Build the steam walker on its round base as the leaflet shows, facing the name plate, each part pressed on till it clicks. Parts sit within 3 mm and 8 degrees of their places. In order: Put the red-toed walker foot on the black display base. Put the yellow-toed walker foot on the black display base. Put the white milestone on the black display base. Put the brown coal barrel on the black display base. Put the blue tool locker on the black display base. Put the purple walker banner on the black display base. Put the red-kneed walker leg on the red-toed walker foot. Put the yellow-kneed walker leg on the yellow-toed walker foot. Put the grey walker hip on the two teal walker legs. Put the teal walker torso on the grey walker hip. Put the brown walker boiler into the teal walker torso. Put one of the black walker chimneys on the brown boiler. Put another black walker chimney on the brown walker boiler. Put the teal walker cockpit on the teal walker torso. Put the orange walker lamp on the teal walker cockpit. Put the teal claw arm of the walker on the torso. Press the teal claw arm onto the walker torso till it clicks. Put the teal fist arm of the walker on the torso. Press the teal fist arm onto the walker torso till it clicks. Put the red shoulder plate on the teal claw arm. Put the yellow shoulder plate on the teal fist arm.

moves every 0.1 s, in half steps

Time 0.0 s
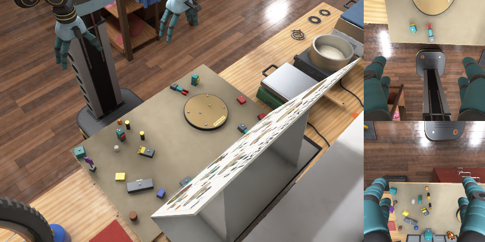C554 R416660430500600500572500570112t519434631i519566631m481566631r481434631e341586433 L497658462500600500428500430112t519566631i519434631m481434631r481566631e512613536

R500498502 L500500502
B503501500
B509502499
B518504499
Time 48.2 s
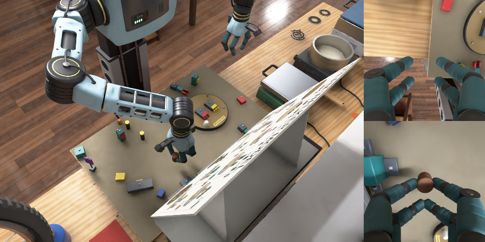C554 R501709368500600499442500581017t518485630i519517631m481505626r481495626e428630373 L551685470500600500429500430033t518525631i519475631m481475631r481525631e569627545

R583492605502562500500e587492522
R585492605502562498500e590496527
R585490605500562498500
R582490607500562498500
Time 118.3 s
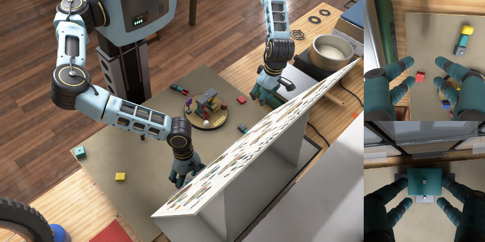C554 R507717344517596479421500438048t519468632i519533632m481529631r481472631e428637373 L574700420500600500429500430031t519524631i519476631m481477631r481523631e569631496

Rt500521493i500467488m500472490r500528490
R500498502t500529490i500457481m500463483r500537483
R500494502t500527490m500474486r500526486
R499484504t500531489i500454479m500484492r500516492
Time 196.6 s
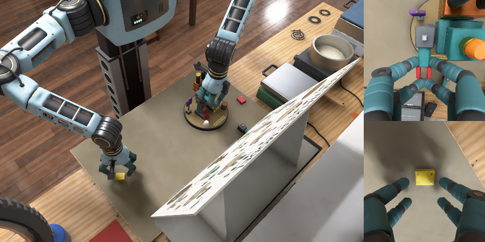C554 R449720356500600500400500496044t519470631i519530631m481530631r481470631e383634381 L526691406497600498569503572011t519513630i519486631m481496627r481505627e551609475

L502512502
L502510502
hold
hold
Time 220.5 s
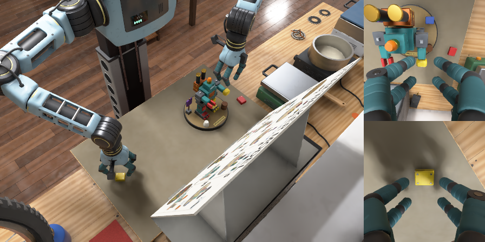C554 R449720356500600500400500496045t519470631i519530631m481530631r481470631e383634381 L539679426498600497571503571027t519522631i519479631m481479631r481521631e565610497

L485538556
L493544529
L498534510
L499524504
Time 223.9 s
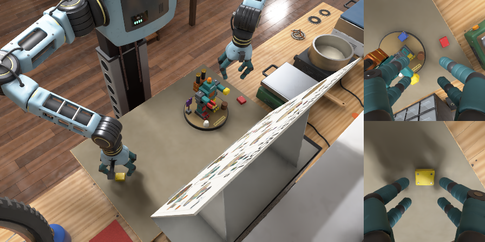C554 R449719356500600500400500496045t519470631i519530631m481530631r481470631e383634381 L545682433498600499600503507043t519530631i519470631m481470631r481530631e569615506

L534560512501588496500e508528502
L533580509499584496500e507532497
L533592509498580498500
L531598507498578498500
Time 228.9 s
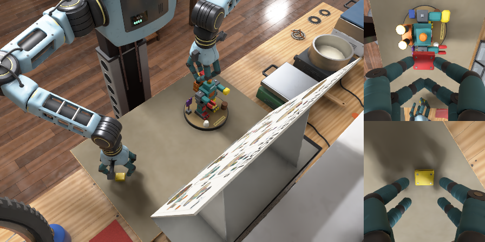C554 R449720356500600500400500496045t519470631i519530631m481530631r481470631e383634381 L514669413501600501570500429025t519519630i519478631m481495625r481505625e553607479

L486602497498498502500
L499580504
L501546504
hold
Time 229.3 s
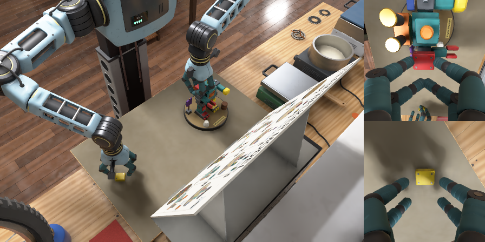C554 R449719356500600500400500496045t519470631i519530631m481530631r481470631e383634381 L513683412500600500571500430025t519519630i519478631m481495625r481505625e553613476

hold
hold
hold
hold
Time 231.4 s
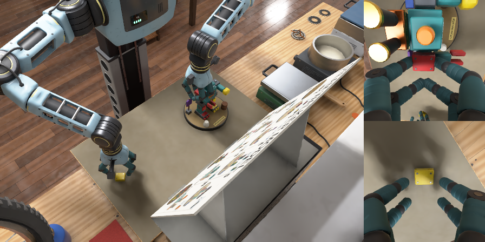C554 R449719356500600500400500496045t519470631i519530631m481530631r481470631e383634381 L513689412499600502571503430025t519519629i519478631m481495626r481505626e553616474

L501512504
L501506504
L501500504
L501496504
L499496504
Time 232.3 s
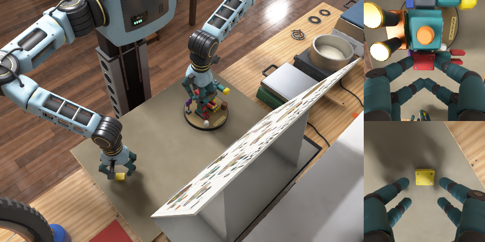C554 R449719356500600500400500496045t519470631i519530631m481530631r481470631e383634381 L513688412498600502571503430025t519519629i519478631m481495626r481505626e553616475

R500516502 Lt500501500i500499500m500499500r500501500
R499518504 L500496502t500503500i500497500m500497500r500503500
R499514504 L500494502t500504500i500495500m500496500r500505500
R499510504 Lt500508501i500493500m500485503r500515503
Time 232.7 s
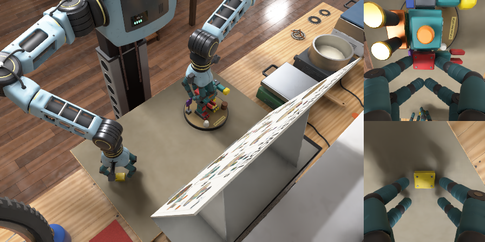C554 R449722356500600500400500496045t519470631i519530631m481530631r481470631e384635381 L513688412498600502571503430032t519523630i519475631m481492626r481508626e553616475

R500506502 L501494504t500508501i500496500m500483504r500517504
L501494504t500503501i500499500m500484504r500515504
L501480504r500510502
L501462504m500494501
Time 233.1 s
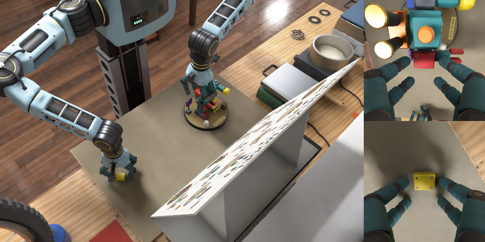C554 R449723356500600500400500496045t519470631i519530631m481530631r481470631e384635380 L513686412498600502571503430041t519529631i519471631m481475630r481525630e553615475

L505426503r500503501
L517400506
L561412512e516466537
L607446518e533482553
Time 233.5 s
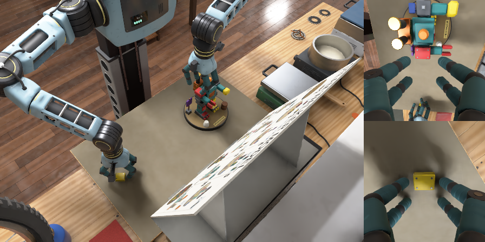C554 R449723356500600500400500496045t519470631i519530631m481530631r481470631e384635380 L514675412498600502571503429040t519528631i519472631m481472631r481528631e554610479

L641492522498500498500
L653524522
L651550522
L647566521
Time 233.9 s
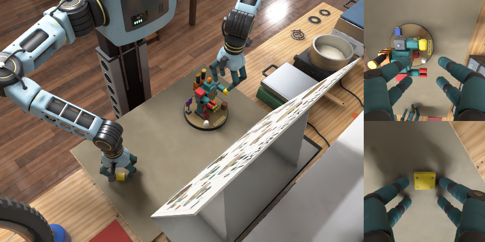C554 R449723356500600500400500496045t519470631i519530631m481530631r481470631e384635380 L539674415498600501571502429040t519528631i519472631m481472631r481528631e562612488

L641580522498500498500
L636590523
L629596521497500495500
L616594520
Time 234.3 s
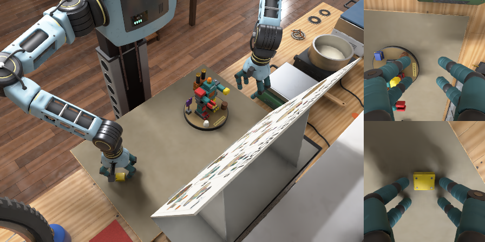C554 R449723356500600500400500496045t519470631i519530631m481530631r481470631e384635381 L562688418498600500571502429040t519528631i519472631m481472631r481528631e567620494

L585580515
L555560510
L525536506
hold
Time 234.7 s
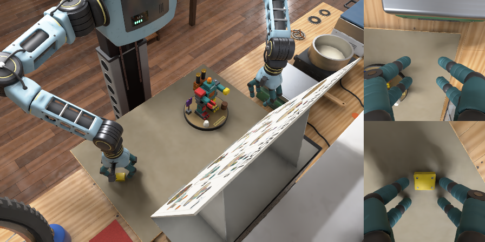C554 R449723356500600500400500496045t519470631i519530631m481530631r481470631e384635381 L574699420499600500571501429040t519528631i519472631m481472631r481528631e568626494

hold
hold
hold
Rt500512500i500488500m500488500r500512500
R500500502t500513500
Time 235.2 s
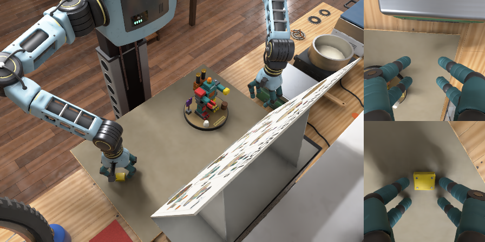C554 R449723356500600500400500496040t519472632i519528631m481528631r481472631e384635381 L574700420500600500571500429040t519528631i519472631m481472631r481528631e568626494

R500502502t500513500i500488500m500488500r500512500
Rt500505498i500494498m500494498r500506498
Rt500514494i500478491m500482492r500518492
R499500504t500523488i500464481m500470483r500530483
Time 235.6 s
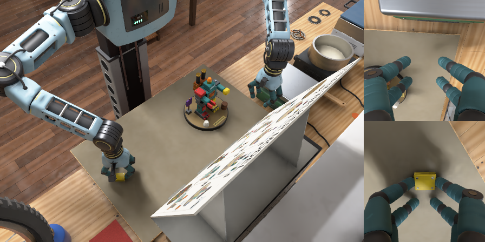C554 R449724356500600500400500496027t519480631i519523631m481514629r481486629e384635380 L574700420500600500571500429040t519528631i519472631m481472631r481528631e568626494

R500498502t500526487i500460477m500470481r500530481
R500492502t500527487i500459476m500478486r500522486
R500478502 L499500504
R503458507
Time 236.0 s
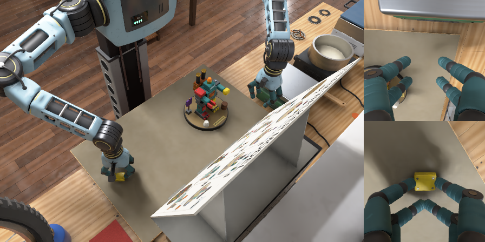C554 R449723356500600500400500496025t519481630i519522631m481505625r481495625e384635381 L574700420500600500571500429040t519528631i519472631m481472631r481528631e568626494

R516430518500504500500
R533410534500510500500
R560406559500518500500
R584410581500524502500
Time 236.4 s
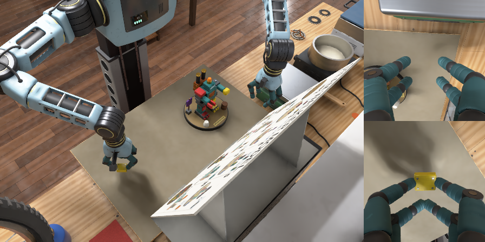C554 R453710360501600500400501501025t519481630i519522631m481505625r481495625e383633381 L574700420500600500571500429040t519528631i519472631m481472631r481528631e568626494

R600416594500528502500e569466466
R606418600502528500500e586458464
R606420600502528500500
R606420602502530500500
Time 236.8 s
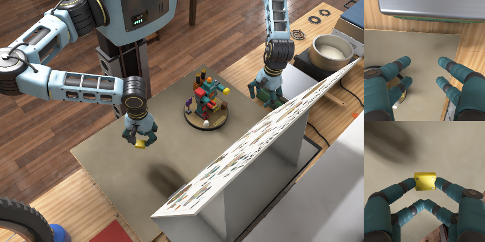C554 R470697375500600499401500516025t519481630i519522631m481505625r481495625e395627376 L574700420500600500571500429040t519528631i519472631m481472631r481528631e568626494

R606420602502530500500
R608420604502530498500
R608420602500530498500e627446500
R608420602500530498500
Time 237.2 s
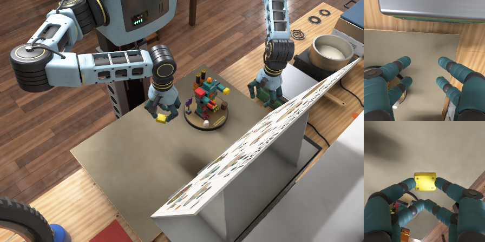C554 R485685389500600500405500531025t519481630i519522631m481505625r481495625e414619373 L574700420500600500571500429040t519528631i519472631m481472631r481528631e568626494

R608420602502530500500
R608420604502530498500
R608422604502530498500
R608428604500530498500
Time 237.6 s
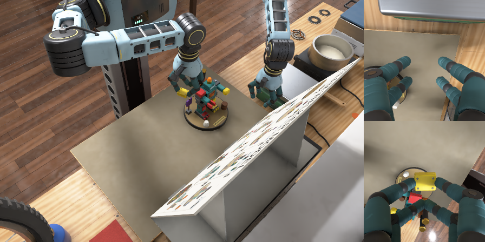C554 R506671407499600499413500549025t519481630i519522631m481505625r481495625e435611378 L574700420500600500571500429040t519528631i519472631m481472631r481528631e568626494

R611448607500532498500
R614472610500532498500e627476582
R616496612500532498500
R608518604500530498500
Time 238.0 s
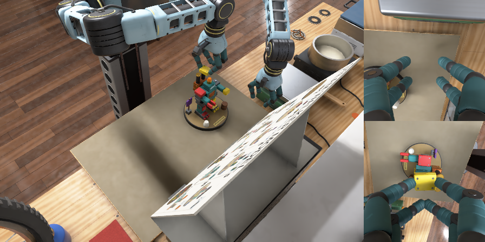C554 R522664422499600499421499562025t519481630i519522631m481505625r481495625e457606391 L574700420500600500571500429040t519528631i519472631m481472631r481528631e568626494

R575562575501522496500
R540600540
R511606513
R500586502
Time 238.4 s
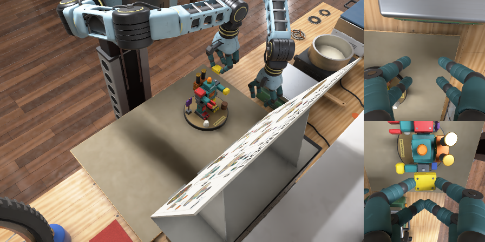C554 R534677434499600500429500570025t519481630i519522631m481505625r481495625e467612398 L574700420500600500571500429040t519528631i519472631m481472631r481528631e568626494

R496550499
R498524502
hold
hold
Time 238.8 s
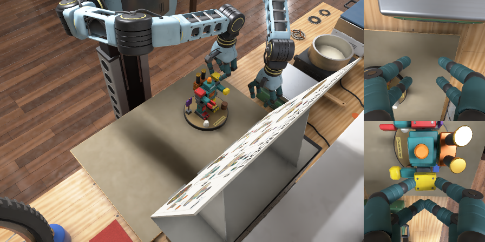C554 R534683434500600500429500571025t519481630i519522631m481505625r481495625e468614398 L574700420500600500571500429040t519528631i519472631m481472631r481528631e568626495

hold
hold
hold
Rt500526489i500458475
R494498499
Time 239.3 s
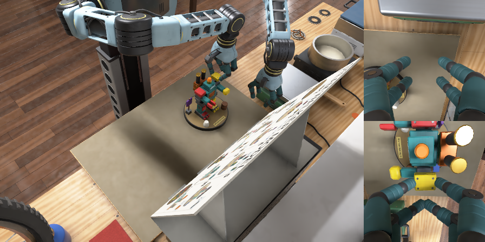C554 R534683434500600500429500570025t519481630i519522631m481505625r481495625e468614398 L574700420500600500571500429040t519528631i519472631m481472631r481528631e568626494

hold
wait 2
R496500499
hold
hold
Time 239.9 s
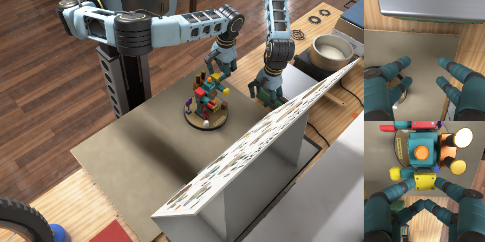C554 R534683434500600500429500570025t519481630i519522631m481505625r481495625e468614397 L574700420500600500571500429040t519528631i519472631m481472631r481528631e568626494

R497504497503500503500
R499508496505502505500
R499512496505502505500
R498512498
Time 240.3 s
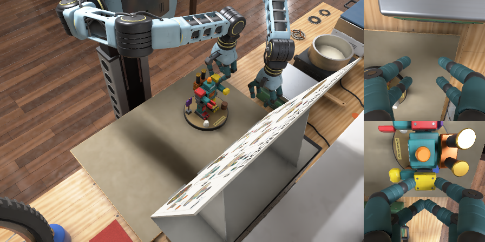C554 R534685433498600502430497571025t519481630i519522631m481505625r481495625e468616397 L574700420500600500571500429040t519528631i519472631m481472631r481528631e568626494

R498510500
R496510499
R496510499
R496512499
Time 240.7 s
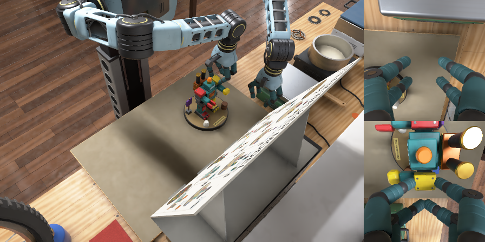C554 R534687433497600502430496571025t519481630i519522631m481505625r481495625e469617397 L574700420500600500571500429040t519528631i519472631m481472631r481528631e568626495

R498514502
R498516502
R496518501
R496522499
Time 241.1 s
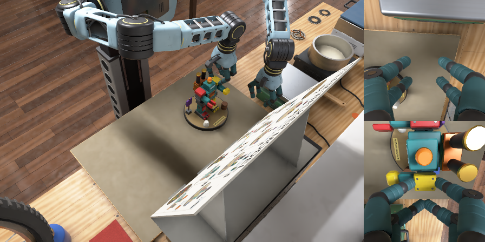C554 R534688433498600502430497571025t519481630i519522631m481505625r481495625e469617397 L574700420500600500571500429040t519528631i519472631m481472631r481528631e568626494

R496522499
R496522499t500528487i500459477
hold
hold
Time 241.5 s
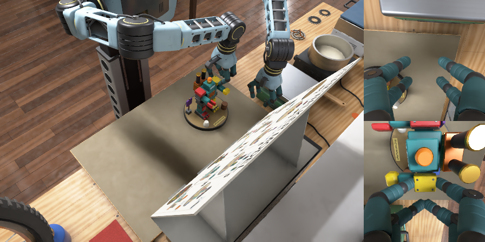C554 R534689433497600501430497571025t519481630i519522631m481505625r481495625e469618398 L574700420500600500571500429040t519528631i519472631m481472631r481528631e568626494

R496512499
R496504499
R496498499
R496494501
hold
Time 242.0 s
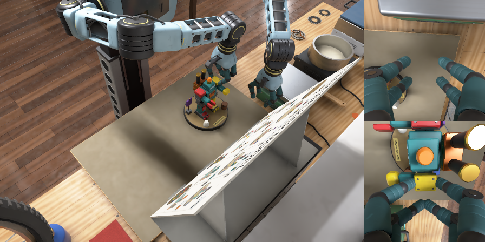C554 R534688433497600502430497571025t519481630i519522631m481505625r481495625e469618397 L574700420500600500571500429040t519528631i519472631m481472631r481528631e568626494

hold
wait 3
R496496501t500514495i500477491m500488494r500512494
Rt499500500i500501500m500501500r500501500
R496494501t500498500i500502500m500502500r500498500
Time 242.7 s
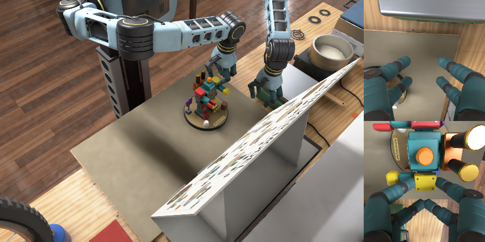C554 R534688433498600502430497571027t519480630i519523631m481506626r481494626e469617397 L574700420500600500571500429040t519528631i519472631m481472631r481528631e568626495

Rt500496500i500504500m500504500r500496500
R498494500t500492500i500507500m500513502r500487502
Rt500491500m500516504r500484504
R498496500t500495500i500502500m500515504r500484504
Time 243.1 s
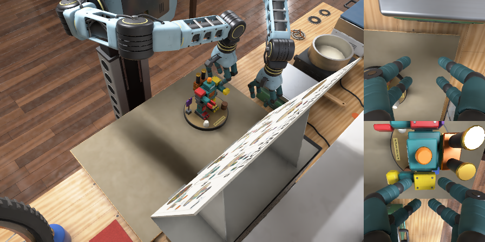C554 R534687433498600502430497571041t518472631i519529631m481517628r481484628e469617397 L574700420500600500571500429040t519528631i519472631m481472631r481528631e568626495

R496492499t500499501m500511503r500489503
R496478501r500493502
R496458501t500501500m500504501r500496501
R498420502
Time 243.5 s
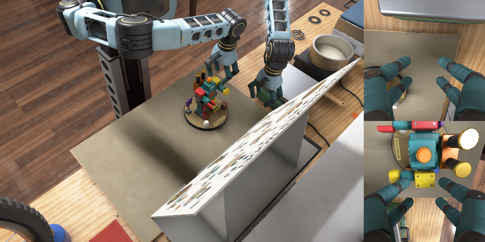C554 R534684433498600502430497571042t518471631i519529631m481527631r481473631e468616397 L574700420500600500571500429040t519528631i519472631m481472631r481528631e568626495

R491392496r500498500
R462400467m500501500
R429432435
R398466405
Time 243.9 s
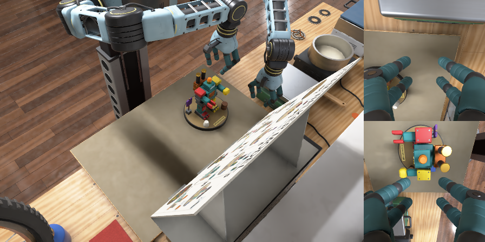C554 R532670431498600502430497571042t518472631i519529631m481528631r481472631e462609394 L574700420500600500571500429040t519528631i519472631m481472631r481528631e568626494

R381488391500500500500
R374508387e369500425
R374524387
R375536390
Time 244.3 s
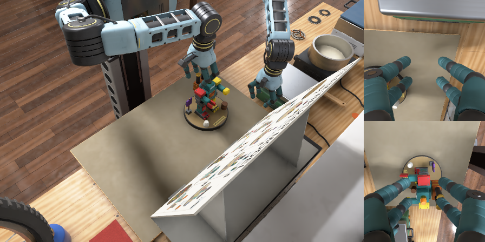C554 R511669411500600502430498571042t518472631i519529631m481528631r481471631e440608381 L574700420500600500571500429040t519528631i519472631m481472631r481528631e568626495

R377544390498500502500
R377548390
R377548390
R377548390
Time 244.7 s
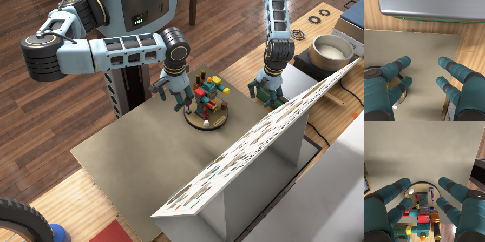C554 R491676392500600502430499571042t518472631i519529631m481528631r481471631e417615374 L574700420500600500571500429040t519528631i519472631m481472631r481528631e568626495

R379548391
R379548391e381544516
R379550392498500502500e388542526
R379548392
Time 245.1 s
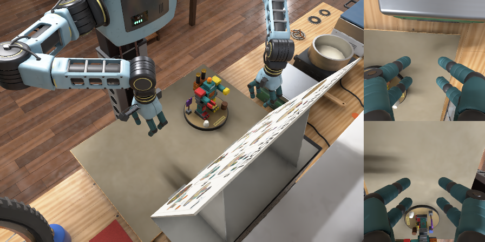C554 R472684374500600502430499571042t518472631i519529631m481528631r481471631e396622376 L574700420500600500571500429040t519528631i519472631m481472631r481528631e568626495

R379548392
R377548390498500502500
R379548391
R382548395
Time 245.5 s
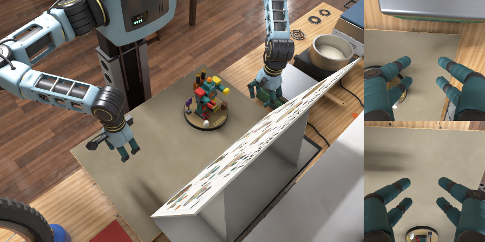C554 R453691356500600502430499571042t518472631i519529631m481528631r481471631e381629382 L574700420500600500571500429040t519528631i519472631m481472631r481528631e568626494

R391546403496500501500
R414542427
R443534452
R470522477
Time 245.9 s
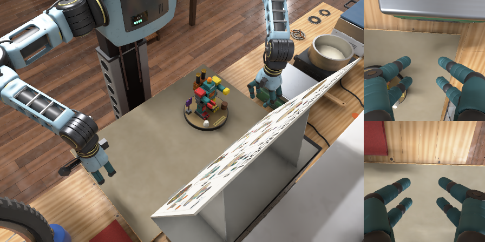C554 R438698342501600501430500571042t518472631i519529631m481528631r481471631e376633386 L574700420500600500571500429040t519528631i519472631m481472631r481528631e568626494

hold
hold
R499500504
hold
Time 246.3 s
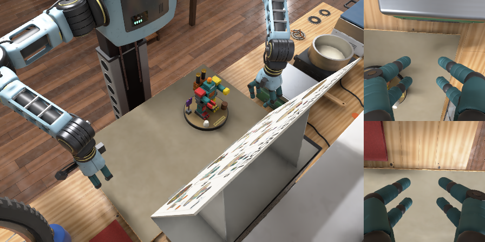C554 R436700341500600500430500571042t518472631i519529631m481528631r481471631e375633386 L574700420500600500571500429040t519528631i519472631m481472631r481528631e568626494

hold
hold
hold
hold
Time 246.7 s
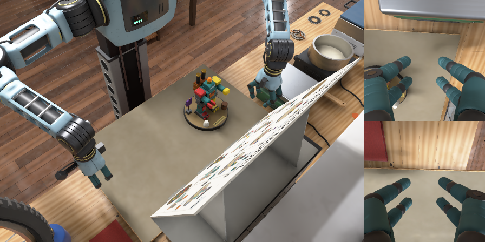C554 R436700341500600500430500571042t518472631i519529631m481528631r481471631e375633386 L574700420500600500571500429040t519528631i519472631m481472631r481528631e568626494

hold
hold
hold
hold
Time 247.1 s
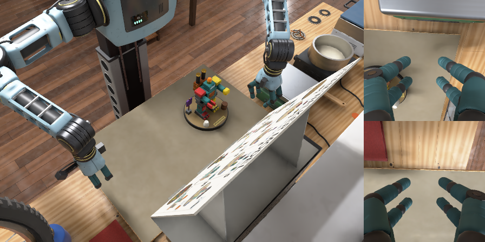C554 R436700341500600500430500571042t518472631i519529631m481528631r481471631e375633386 L574700420500600500571500429040t519528631i519472631m481472631r481528631e568626494

done
